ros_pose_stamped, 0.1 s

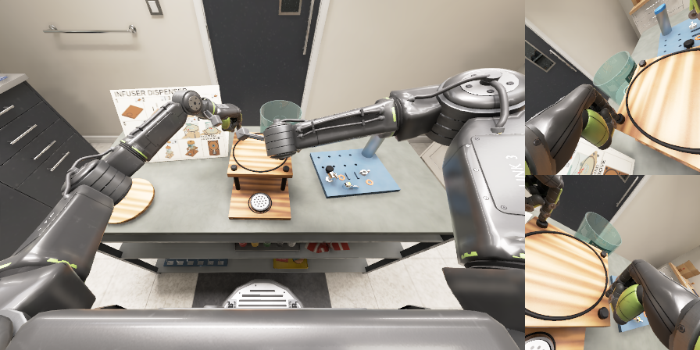R 515 -76 179, 16 -9 -98, 93 -33 18, 0, tips 21 44 80, 18 43 123, 7 43 74, -10 40 66, -22 39 60. L 662 99 166, 16 -16 -97, -67 71 -23, 0, tips 21 -44 80, 17 -48 125, 6 -44 75, -10 -40 66, -22 -39 60. Base. Head 0 52. Camera 99 1 597, 62 0 -78, 0 -100 0
right_pose: {position: {x: 0.5147, y: -0.0755, z: 0.1795}, orientation: {x: 0.815, y: 0.572, z: 0.038, w: 0.083}}
right_gripper: {position: 0.0000}
right_thumb: {thumb_x: 0.0209, thumb_y: 0.0438, thumb_z: 0.0803}
right_index: {index_x: 0.0180, index_y: 0.0430, index_z: 0.1227}
right_middle: {middle_x: 0.0066, middle_y: 0.0432, middle_z: 0.0743}
right_ring: {ring_x: -0.0102, ring_y: 0.0402, ring_z: 0.0663}
right_little: {little_x: -0.0224, little_y: 0.0386, little_z: 0.0595}
left_pose: {position: {x: 0.6624, y: 0.0990, z: 0.1657}, orientation: {x: -0.366, y: 0.923, z: -0.106, w: 0.045}}
left_gripper: {position: 0.0000}
left_thumb: {thumb_x: 0.0209, thumb_y: -0.0439, thumb_z: 0.0803}
left_index: {index_x: 0.0172, index_y: -0.0482, index_z: 0.1246}
left_middle: {middle_x: 0.0061, middle_y: -0.0437, middle_z: 0.0747}
left_ring: {ring_x: -0.0100, ring_y: -0.0400, ring_z: 0.0661}
left_little: {little_x: -0.0222, little_y: -0.0386, little_z: 0.0595}
base: {forward: 0.0000, left: 0.0000, turn_left: 0.000}
head: {pan: 0.001, tilt: 0.899}

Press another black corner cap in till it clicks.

right_pose: {position: {x: 0.5442, y: -0.0778, z: 0.1794}, orientation: {x: 0.749, y: 0.659, z: 0.029, w: 0.066}}
right_thumb: {thumb_x: 0.0210, thumb_y: 0.0437, thumb_z: 0.0807}
right_index: {index_x: 0.0174, index_y: 0.0472, index_z: 0.1249}
right_middle: {middle_x: 0.0066, middle_y: 0.0428, middle_z: 0.0748}
right_ring: {ring_x: -0.0101, ring_y: 0.0401, ring_z: 0.0671}
right_little: {little_x: -0.0217, little_y: 0.0382, little_z: 0.0599}
left_pose: {position: {x: 0.6624, y: 0.0993, z: 0.1576}, orientation: {x: -0.366, y: 0.924, z: -0.105, w: 0.043}}
left_thumb: {thumb_x: 0.0208, thumb_y: -0.0438, thumb_z: 0.0801}
left_index: {index_x: 0.0173, index_y: -0.0462, index_z: 0.1246}
left_middle: {middle_x: 0.0060, middle_y: -0.0429, middle_z: 0.0746}
left_ring: {ring_x: -0.0100, ring_y: -0.0400, ring_z: 0.0665}
left_little: {little_x: -0.0222, little_y: -0.0386, little_z: 0.0601}
base: {forward: 0.0000, left: -0.0003, turn_left: 0.000}
head: {pan: 0.000, tilt: 0.898}
